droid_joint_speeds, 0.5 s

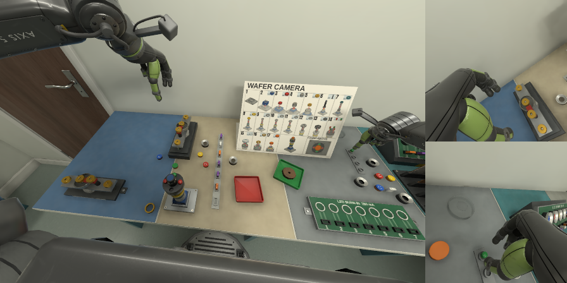R joints 98 66 -122 70 -118 49 -108, 547 -592 56, 2 -3 -100, 65 -76 4, 13, tips 15 27 125, 15 67 126, 7 43 74, -9 40 66, -22 39 60. L joints 132 50 -109 112 -93 74 -119, 482 198 313, 0 0 -100, -100 1 0, 63, tips 15 -7 125, 24 -85 126, 6 -86 126, -10 -41 66, -22 -39 60. Torso joints 432. Base. Head 6 50. Camera 99 6 546, 63 6 -77, 10 -99 0

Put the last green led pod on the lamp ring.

[-0.14, -0.05, -0.01, -0.05, -0.05, -0.11, 0.11, 0.87, 0.000, 0.000, 0.000, 0.000, 0.000, 0.000, 0.000, 0.000, 0.000, 0.000, 0.000, 0.000, 0.000, 0.000, 0.000, 0.00, 0.00, 0.00, 0.00, 0.00, 0.00, 0.00, 0.34, 0.000, 0.000, 0.000, 0.000, 0.000, 0.000, 0.000, 0.000, 0.000, 0.000, 0.000, 0.000, 0.000, 0.000, 0.000, 0.000, 0.000, 0.000, 0.000, 0.00, 0.00]
